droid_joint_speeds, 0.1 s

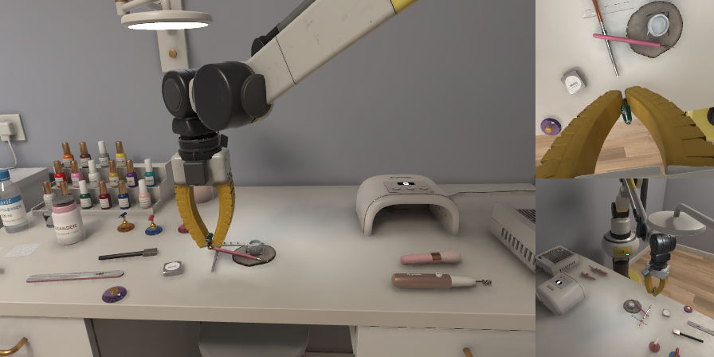R joints -6 50 118 -1 91 50, 719 65 71, -1 -1 -100, -70 -72 1, 4. Torso joints 6. Camera 210 339 379, 74 -59 -32, -64 -77 -5

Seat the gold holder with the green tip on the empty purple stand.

[-0.28, 0.33, -0.35, 0.00, 0.00, 0.28, 0.95, 0.000]
